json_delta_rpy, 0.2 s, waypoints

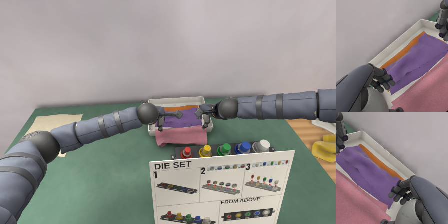R 573 -161 97, -2 7 -100, 98 21 0, 45, tips 15 17 124, 21 77 125, 4 77 125, -13 77 122, -28 80 110. L 558 30 96, 0 -8 -100, -100 6 0, 46, tips 15 -17 124, 21 -77 125, 4 -77 125, -13 -78 122, -28 -79 110. Base. Head 0 48. Camera 129 0 662, 67 0 -74, 0 -100 0

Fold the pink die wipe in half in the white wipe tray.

{"right": {"position": {"x": 0.6, "y": -0.7, "z": 3.5}, "rotation": {"roll": 0.0, "pitch": -0.4, "yaw": 0.0}, "grip": 0.53, "thumb": {"thumb_x": 0.0, "thumb_y": -3.8, "thumb_z": 0.0}, "index": {"index_x": 0.0, "index_y": 3.1, "index_z": 0.0}, "middle": {"middle_x": 0.0, "middle_y": 3.1, "middle_z": 0.0}, "ring": {"ring_x": 0.0, "ring_y": 3.1, "ring_z": 0.0}, "little": {"little_x": 0.0, "little_y": 3.0, "little_z": 0.0}}, "left": {"position": {"x": 0.9, "y": 0.2, "z": 3.6}, "rotation": {"roll": 0.0, "pitch": -0.4, "yaw": 0.0}, "grip": 0.53, "thumb": {"thumb_x": -0.1, "thumb_y": 3.7, "thumb_z": 0.0}, "index": {"index_x": 0.0, "index_y": -3.0, "index_z": 0.0}, "middle": {"middle_x": 0.0, "middle_y": -3.7, "middle_z": 0.0}, "ring": {"ring_x": 0.0, "ring_y": -3.3, "ring_z": 0.0}, "little": {"little_x": 0.0, "little_y": -4.0, "little_z": 0.0}}, "base": {"forward": 0.0, "left": 0.0, "turn_left": -0.1}, "head": {"pan": 0.3, "tilt": -0.1}}
